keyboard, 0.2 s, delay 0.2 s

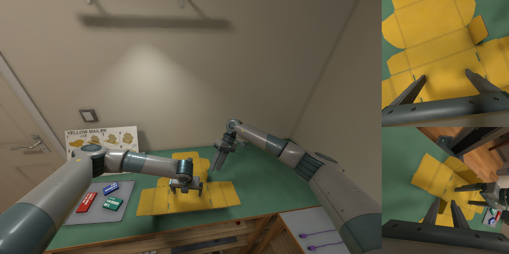R 136 566 492, -36 88 -30, -81 -45 -37, 35. L -21 668 411, 2 97 23, 100 0 -10, 127. Base. Camera 685, 0 52 86, 100 0 0

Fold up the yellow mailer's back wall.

R> a7 f7 w4 k2 e4 l5 z4
